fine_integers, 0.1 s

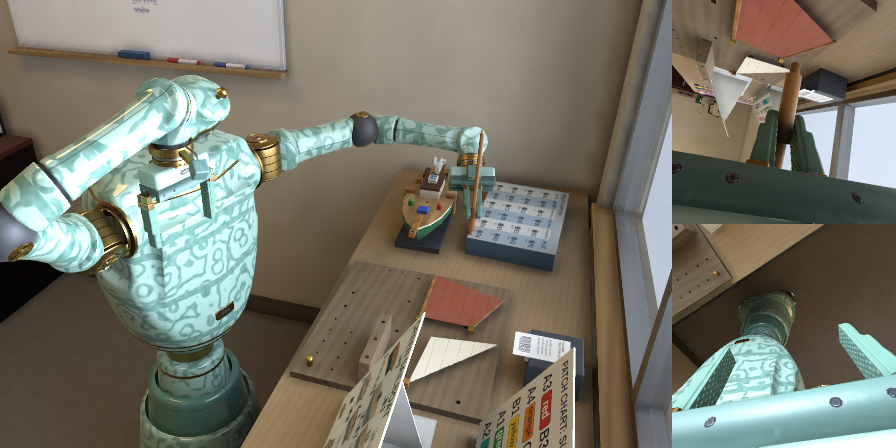R 303 -198 1279, 0 0 -100, 0 -100 0, 110. L 537 500 1057, 44 -70 -57, 85 53 0, 14. Base. Camera 1043 -776 1800, -51 70 -50, 81 58 -1
30339,-19806,127861,31394,5,-27,11000,53656,50009,105697,10851,19562,-5648,1449,0,0,0

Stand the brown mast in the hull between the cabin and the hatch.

30337,-19928,127841,31403,3,-12,11000,53671,49885,105739,10863,19567,-5640,28,-1626,1451,1119
